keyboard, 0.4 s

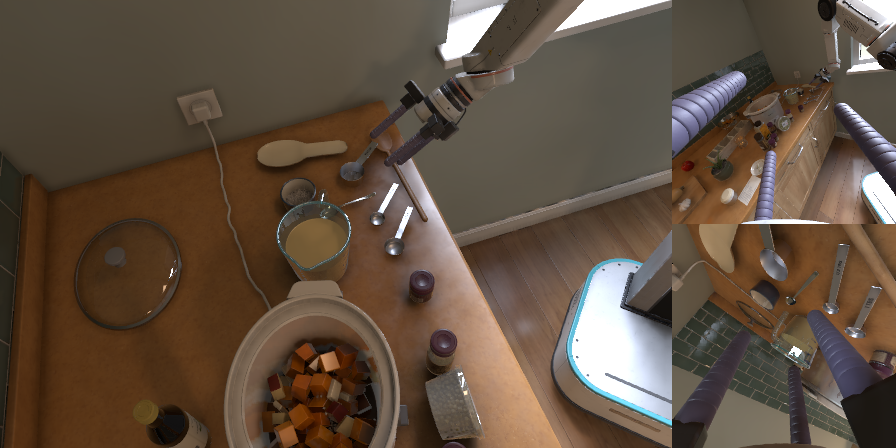R 38 785 695, -76 59 -26, 57 81 17, 78. L 675 419 5, -81 7 58, 59 11 80, 116. Camera 923, -7 83 55, 100 9 0

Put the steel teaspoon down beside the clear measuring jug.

R> d36 r52 s2 i1 e12 l6 z38 L> s1
